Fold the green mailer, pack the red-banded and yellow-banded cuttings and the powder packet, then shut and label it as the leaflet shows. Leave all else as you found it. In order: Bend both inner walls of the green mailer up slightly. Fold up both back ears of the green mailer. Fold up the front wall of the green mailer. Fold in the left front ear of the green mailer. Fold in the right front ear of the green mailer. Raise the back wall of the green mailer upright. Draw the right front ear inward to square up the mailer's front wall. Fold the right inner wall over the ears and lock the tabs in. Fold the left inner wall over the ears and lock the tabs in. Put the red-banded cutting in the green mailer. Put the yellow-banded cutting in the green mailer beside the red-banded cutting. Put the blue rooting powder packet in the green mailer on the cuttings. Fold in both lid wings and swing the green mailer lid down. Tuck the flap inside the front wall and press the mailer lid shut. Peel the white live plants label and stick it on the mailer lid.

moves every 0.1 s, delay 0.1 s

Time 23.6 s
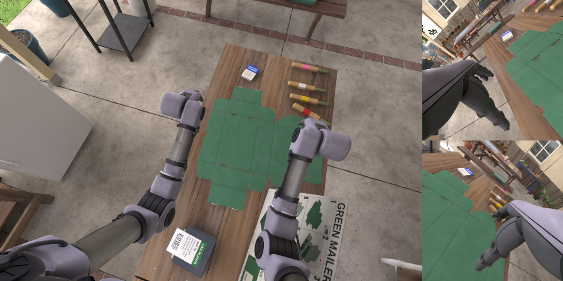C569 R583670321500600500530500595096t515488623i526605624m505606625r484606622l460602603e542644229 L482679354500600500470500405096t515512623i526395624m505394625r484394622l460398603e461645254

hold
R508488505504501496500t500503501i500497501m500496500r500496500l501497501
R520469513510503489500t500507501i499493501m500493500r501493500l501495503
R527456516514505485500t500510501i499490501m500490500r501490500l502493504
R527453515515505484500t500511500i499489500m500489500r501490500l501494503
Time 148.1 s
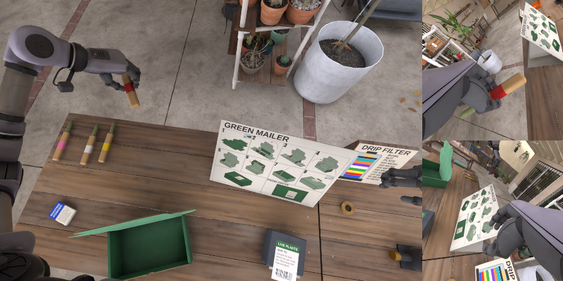C569 R613623266487599506422486561043t515518624i523576625m505576625r489540566l473538559e625590175 L438621343508599508410511457022t515473624i522436625m505436625r488457556l472460550e376608270

hold
hold
hold
hold
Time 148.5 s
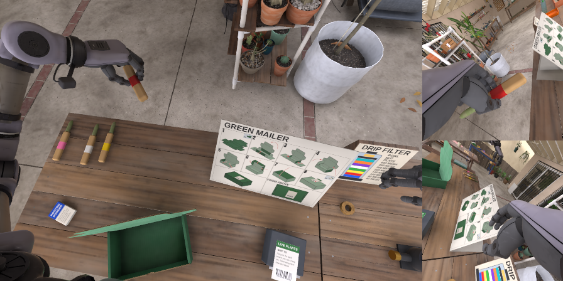C569 R613623266487599506422486561043t515518624i523576625m505576625r489540566l473538559e625590175 L443614343515598509415518450022t515473624i522436625m505436625r488457556l472460550e376607270

hold
hold
L500501500
hold
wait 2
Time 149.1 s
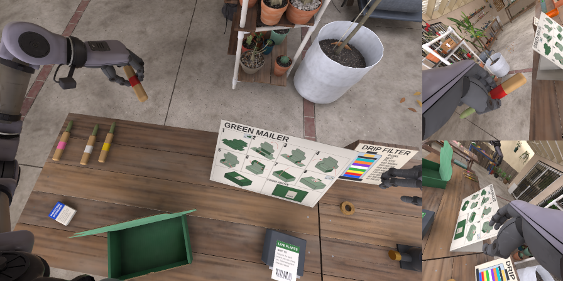C569 R613623266487599506422486561043t515518624i523576625m505576625r489540566l473538559e625590175 L443614343515598509415518450022t515473624i522436625m505436625r488457556l472460550e376607270

Lt502488497 B499498502
B498494509
L500500500 B496488518
B494481527
B492474536
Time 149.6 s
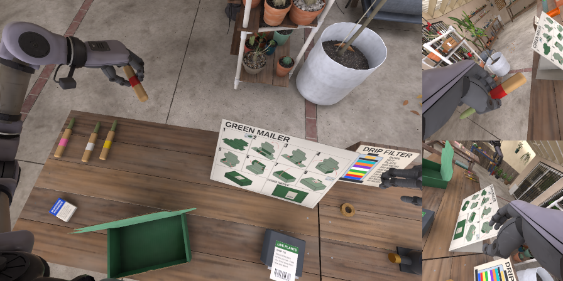C569 R613623266487599506422486561043t515518624i523576625m505576625r489540566l473538559e625590175 L443614343515598509415518450022t515473624i522436625m505436625r488457556l472460550e376607270

B491468544
B490462552
B489457559
B488453565
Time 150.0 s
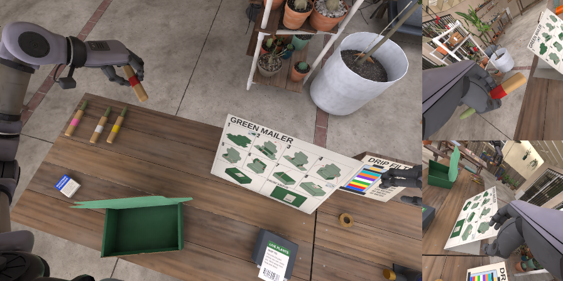C569 R613623266487599506422486561043t515518624i523576625m505576625r489540566l473538559e625591175 L443614343515598509415518450022t515473624i522436625m505436625r488457556l472460550e376607270

B487451569
B486447574
B486445577
B486442580
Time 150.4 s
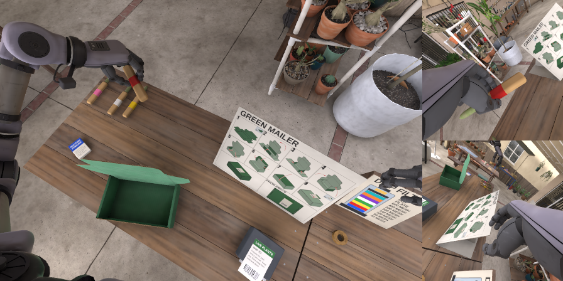C569 R613623266487599506422486561043t515518624i523576625m505576625r489540566l473538559e625591175 L443614343515598509415518450022t515473624i522436625m505436625r488457556l472460550e376607270

B486442580
B486442580
B486442580
B487445576
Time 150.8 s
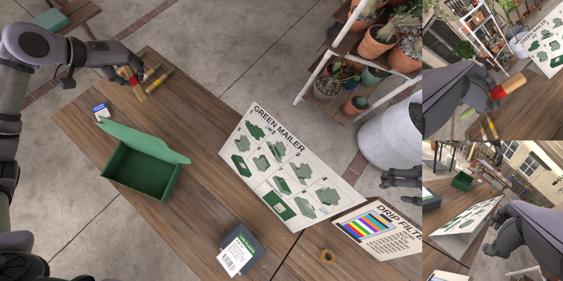C569 R613623266487599506422486561043t515518624i523576625m505576625r489540566l473538559e625591175 L443614343515598509415518450022t515473624i522436625m505436625r488457556l472460550e376607270

B487448573
B487450570
B488455563
B489459558
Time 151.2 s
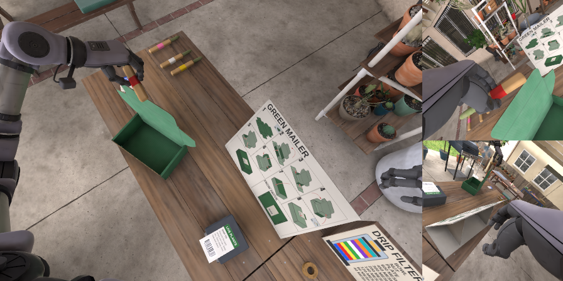C569 R613623266487599506422486561043t515518624i523576625m505576625r489540566l473538559e625591175 L443614343516598509415518450022t515473624i522436625m505436625r488457556l472460550e376607270

B490464551
B491469544
B493475535
B495481526
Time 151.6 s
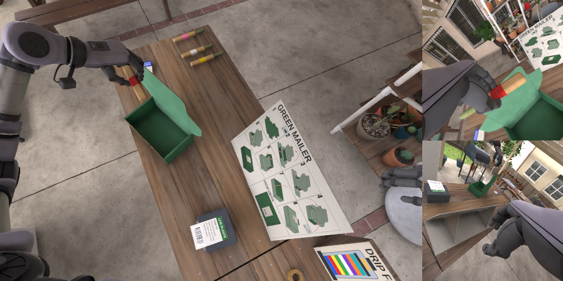C569 R613623266487599506422486561043t515518624i523576625m505576625r489540566l473538559e625591175 L443614343516598509415518450022t515473624i522436625m505436625r488457556l472460550e376607270

B497488517
B498494508
hold
hold
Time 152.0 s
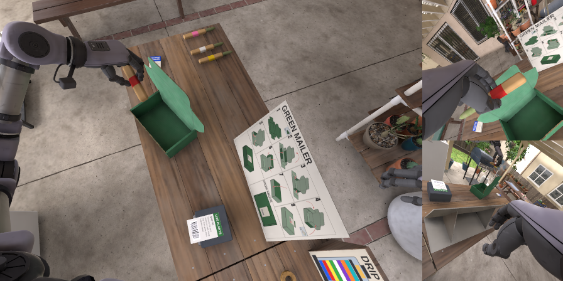C569 R613623266487599506422486561043t515518624i523576625m505576625r489540566l473538559e625591175 L443614343515598509415518450022t515473624i522436625m505436625r488457556l472460550e376607270

hold
hold
L502526506500500499500
L503552511501501498500
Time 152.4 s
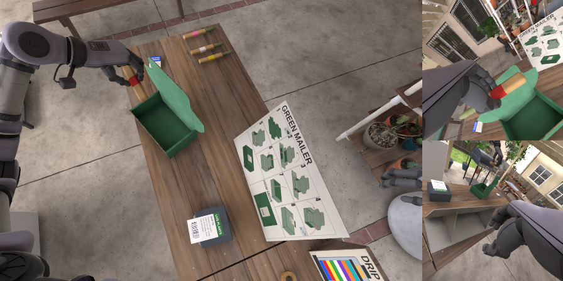C569 R613623266487599506422486561043t515518624i523576625m505576625r489540566l473538559e625590175 L443614343515598509415518450022t515473624i522436625m505436625r488457556l472460550e376607270

L503564508
L501564505
L501563501t500487497
L500562496
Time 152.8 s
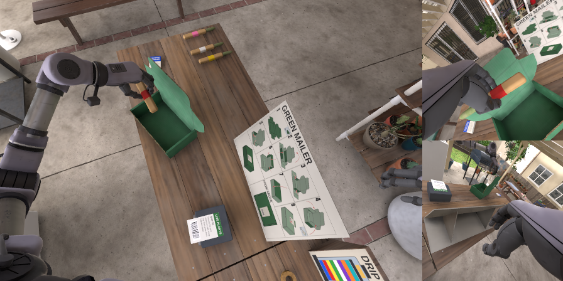C569 R613623266487599506422486561043t515518624i523576625m505576625r489540566l473538559e625590175 L444639346517598509415519451022t515473624i522436625m505436625r488457556l472460550e381619264

L499562492500499502500
L500559490
L509545495
L518530501500500501500
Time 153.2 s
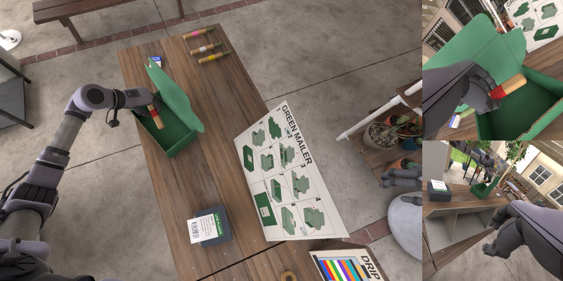C569 R613623266487599506422486561043t515518624i523576625m505576625r489540566l473538559e625590175 L444666344516598509415518451021t514472624i522436625m505436625r488457556l472460550e387630256

L522522505
L521523505
L512527502
L504531501
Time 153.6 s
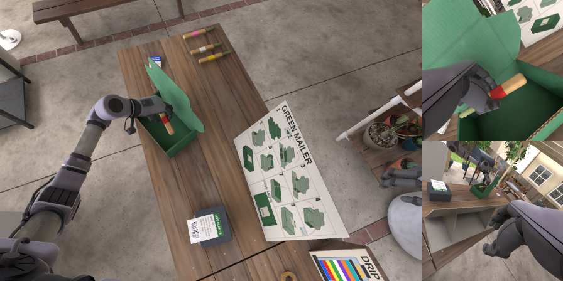C569 R613623266487599506422486561043t515518624i523576625m505576625r489540566l473538559e625590175 L452679345515599509415517451021t514472624i522436625m505436625r488457556l472460550e398637256

L499534500
L500534500
L500526500t502487497
L500517500t502491498i500505499m500504499
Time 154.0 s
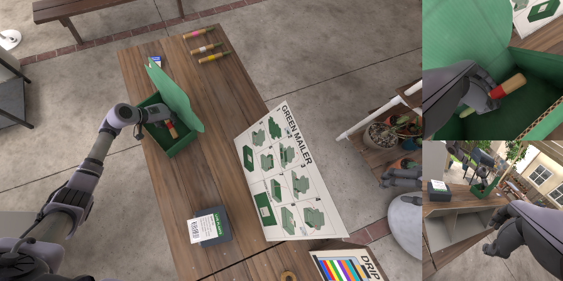C569 R613623266487599506422486561043t515518624i523576625m505576625r489540566l473538559e625590175 L453693345515598509415517451021t514472624i522436625m505436625r488457556l472460550e405640256

L499509500t501497500i500502500m500501500
L500503500t499500500i500499500m500499500
Lt499501500
Lt499502500
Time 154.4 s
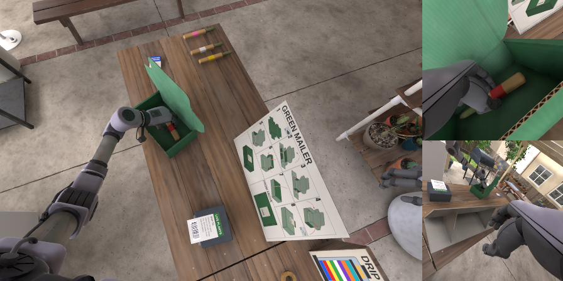C569 R613623266487599506422486561043t515518624i523576625m505576625r489540566l473538559e625590175 L453698345515598509415517451023t515473625i522435626m505435626r488457556l472460550e407641256

Li500500499m500499500
Lt500505500i500497500m500497500
Lt500508500i501492500m500493500r500501503l500501503
Lt500509500m500495500r500502506l500501504
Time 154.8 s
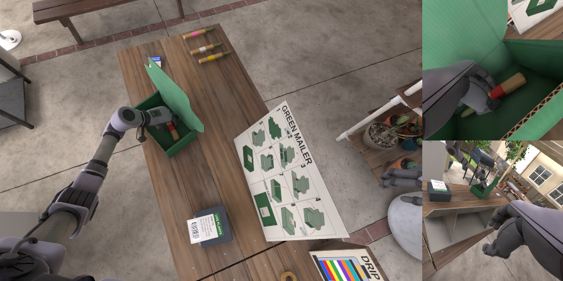C569 R613623266487599506422486561043t515518624i523576625m505576625r489540566l473538559e625591175 L453698345515598509415517451025t514473624i522433625m505433626r488457556l472460550e407641256

Li500496500r500502508l500501504
Lt501508501l500501505
Li500501500r500501504l500501504
Lt501507501l500501504
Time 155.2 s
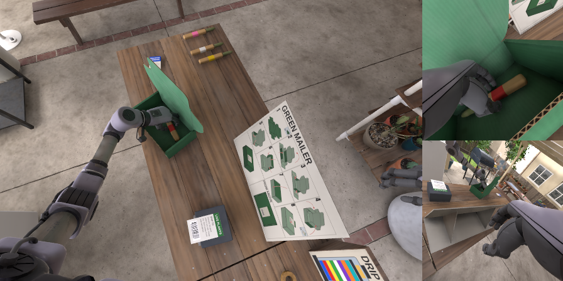C569 R613623266487599506422486561043t515518624i523576625m505576625r489540566l473538559e625591175 L454698345515598509415517451035t515478624i523427626m505428626r489460563l473461555e407641256

Lr500500502
hold
Lt500505501
L499500498
